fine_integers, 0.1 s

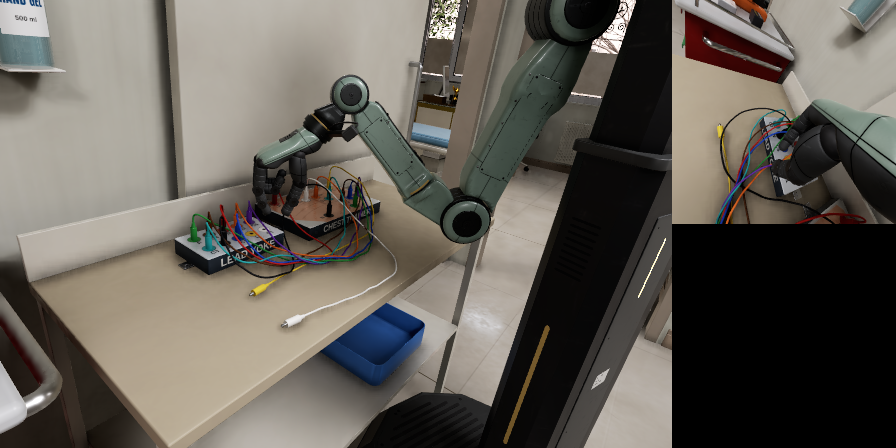R 315 428 122, -1 5 -100, 36 93 4, 8, tips 19 37 149, 21 75 150, 8 53 89, -13 49 80. Base. Camera -378 748 424, 76 -51 -40, -52 -85 9
31454,42784,12199,-5734,-30666,-688,822,1923,3669,14856,2093,7526,14994,822,5277,8924,-1327,4856,7954,0,0,0

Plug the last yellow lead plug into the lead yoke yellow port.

29297,43201,12183,-1975,-32143,-773,842,1907,3626,14854,2089,7516,14993,819,5281,8938,-1332,4832,7968,19,0,-1
